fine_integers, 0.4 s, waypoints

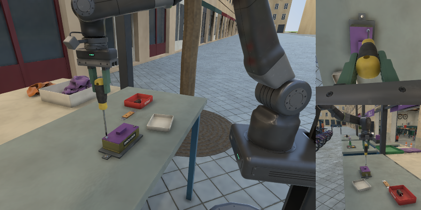R 635 126 231, 0 -2 -100, 99 -14 0, 32. Base. Camera 364 643 404, 16 -91 -38, -99 -17 0
63451,12629,23138,23644,20476,-173,3151,0,0,0

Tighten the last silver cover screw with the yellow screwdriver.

63648,12663,23138,12039,28880,-177,0,8,-8,-2
